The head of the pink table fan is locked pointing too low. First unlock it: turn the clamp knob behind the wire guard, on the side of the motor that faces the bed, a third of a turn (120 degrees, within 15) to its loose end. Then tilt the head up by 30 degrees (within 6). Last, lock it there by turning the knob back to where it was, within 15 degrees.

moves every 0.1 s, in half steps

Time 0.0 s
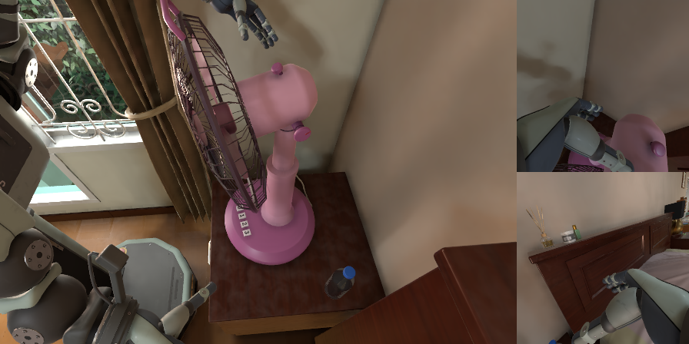C554 R488602261576549542549500413081t513490603i518589604m503590605r489590602e419517288 L501572387545552428441456432081t513510603i518411604m503411605r489410602e413514368

R498498499 L498498499
R503500506505500503500t500503501i500497501m500496500r500496500e498494487 L497486498503500499500
R511502517512502507500t500505501i500495501m500495500r500495500e495486468 L497466496508502498500
R520502530520504513500m500495500r500495500e492478448 L497442496514504499500
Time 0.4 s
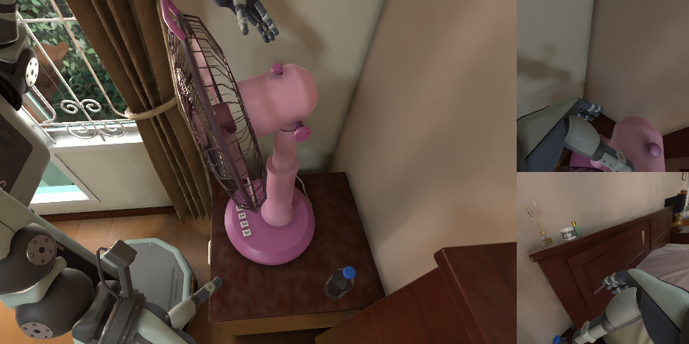C554 R490603264574550545547507412080t513493604i518585605m503586605r490586602e419516285 L501568387544555429440460431081t513510603i518411604m503411605r489410602e411513367

R526500540527504517500t500504500i500495500m500495500r500495500e492478441 L496424495517504498500
R531500547530502521500t500502500i500498500m500499500r500496500e492486452 L493416496520504497500
R531500547529502523500t500510501i500495501m500497500e497494469 L490418497520504497500
R530498549529502523500t500502500i500499500 L487416499520504497500
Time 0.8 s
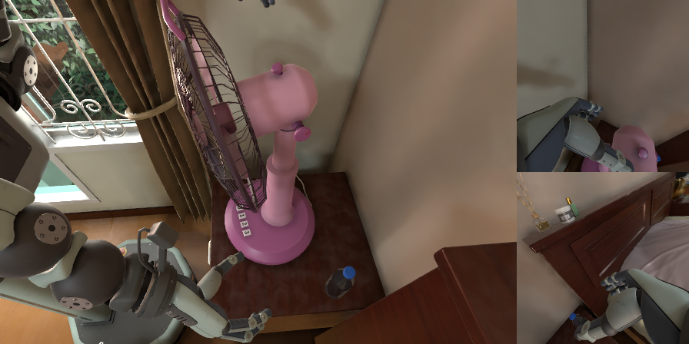C554 R497603274568550554542533416070t513499605i518581606m503583605r490581602e417512275 L499551387543564437437471428081t513510603i518411604m503411605r489410602e406510364

R530498549529502523500t500505501i500497500 L481418501520504497500
R530500549528500525500t500512500i500493500m500496500 L477420501520506497500
R529500546527498526500t500498500i500501500m500499500 L472422501520506497500
R528500545527498526500 L469430501520504497500
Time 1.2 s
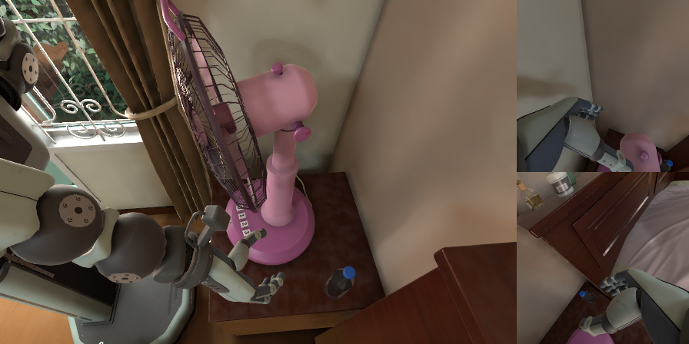C554 R504603285558550564533557425062t513504605i518578606m503580605r490581602e419513270 L495534388542572445434483427081t513510603i518411604m503411605r489410602e400508363

R528498545525498525500t500492499 L469440501517504498500
R527498547524498527500 L473454503513504498500
R527498547524498527500 L477468503507502499500
R527498547526496528500 L485480503504500500500
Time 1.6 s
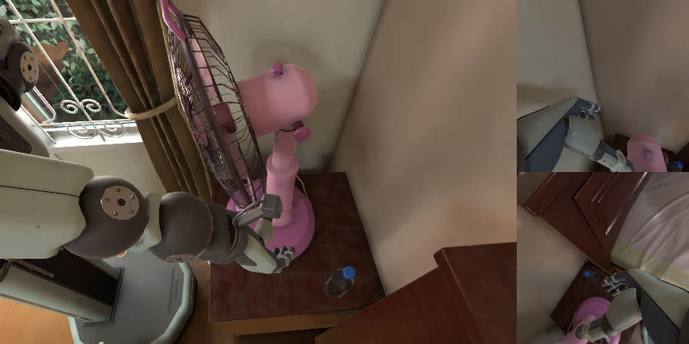C554 R510603296548548574521575438070t513498604i518581606m503580605r490581602e425517265 L490526389542576451433490427081t513510603i518411604m503411605r489410602e395506362

R528498545526494528500
R526500544524494527500
R525500546524494527500
R522498547524494527500
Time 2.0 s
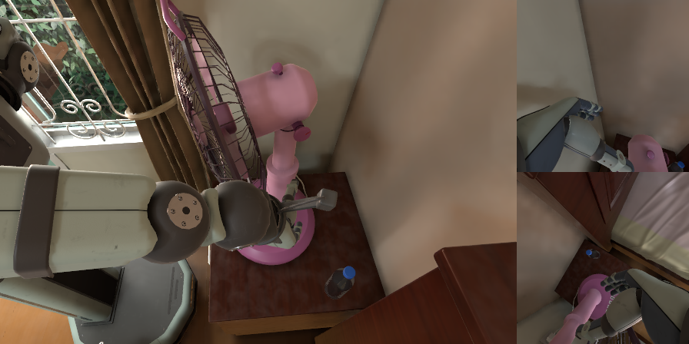C554 R516603306535542584506588454070t513498604i518581606m503580605r490581602e434525261 L490525389542577452433490427081t513510603i518411604m503411605r489410602e395506362

R520498546525492525500
R520498546525492525500
R520498546525492525500
R519498545526490524500
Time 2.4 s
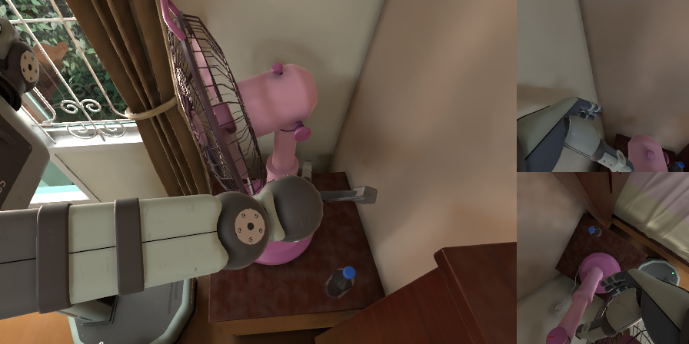C554 R521602317522531592490595471070t513498604i518581606m503580605r490581602e444538259 L489525389542577452433490427081t513510603i518411604m503411605r489410602e395506362

R518498546526490524500
R514498545529490523500
R511500545530490521500
R507500541526492519500
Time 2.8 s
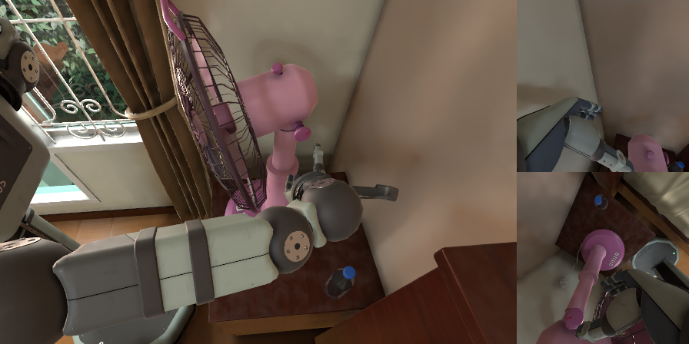C554 R524602326511514598476596489070t513498604i518581606m503580605r490581602e452557261 L490525389542577452433490427081t513510603i518411604m503411605r489410602e395506362

R503500536523494515500
R498498529519496511500
R494500519516496509500
R493498512511498504500
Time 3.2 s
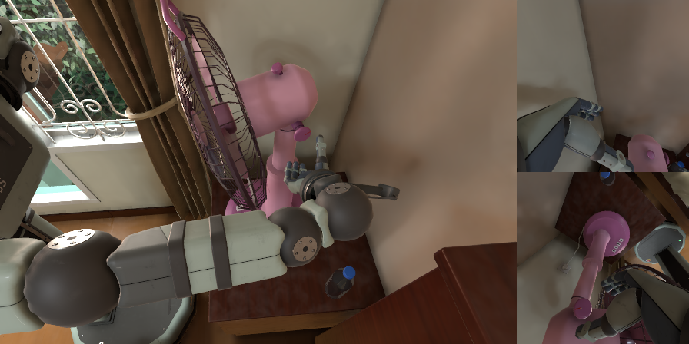C554 R525602332507502600467595501070t513498604i518581606m503580605r490581602e454571269 L489525389542577451433490427081t513510603i518411604m503411605r489410602e395506362

hold
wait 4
L496498500
hold
hold
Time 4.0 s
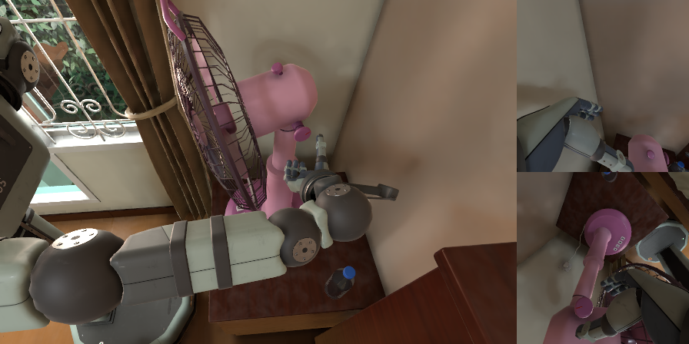C554 R525602333507501600468595502070t513498604i518581606m503580605r490581602e454572270 L489525389542577451433490427081t513510603i518411604m503411605r489410602e394506362

L497498498
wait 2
R491502520t500504500i500498500m500496500r500497500
R488504542t500508500i500495500m500493500r500493500
R488504550t500510500i500491500m500490500r500490500
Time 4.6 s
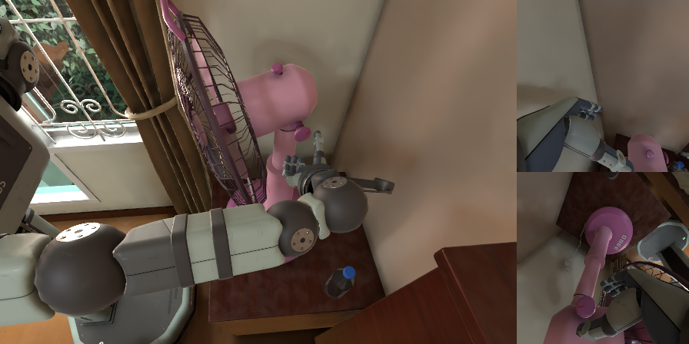C554 R524602337507501600468595502064t513501604i518578606m503577605r490579602e454573273 L489525389542577452433490427081t513510603i518411604m503411605r489410602e394506362

R489504549t500511500i500490500m500489500r500489500e489528569 Le503502502
R488502539t500512500i500490500m500489500r500489500e491520552
R485500526t500511500i500490500m500489500r500489500e496502519
R488498509t500510500i500489500m500488500r500489500e500496500
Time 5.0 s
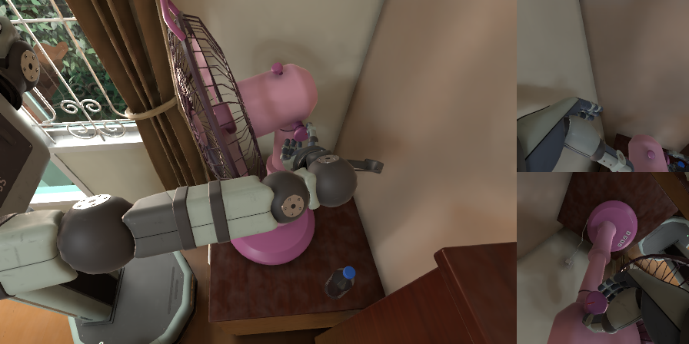C554 R523603346507501600468595502038t513515605i518566606m503564605r490565602e453576282 L489525389542577451433490427081t513510603i518411604m503411605r489410602e394505362

Rt500509500i500489500m500490500r500489500e500498500 Le511506501
Rt500497500i500498500m500495500r500495500
R493498496t500504499i500494499m500499500r500495500
R493496496500500500500t501517496i500488497m500497498r500497500
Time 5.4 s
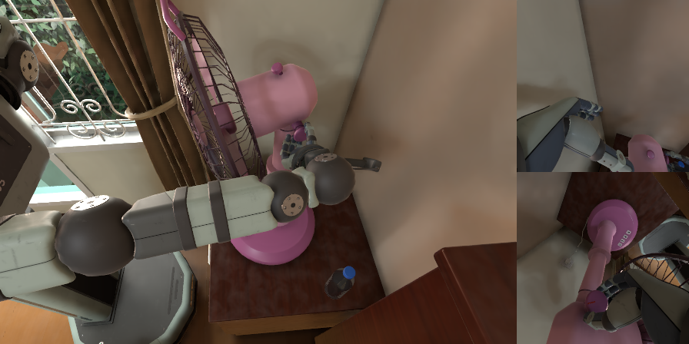C554 R523603346507501600468595502031t513515605i518562606m503556606r490556602e453576282 L489525389542577451433490427081t513510603i518411604m503411605r489410602e395506362

R493496496t503529491i499483495m500494497
Rt503531489i499480494m500492497
Rt503531488i499478493m500491497r500499500
Rt503530489r500498500
Rm501492497
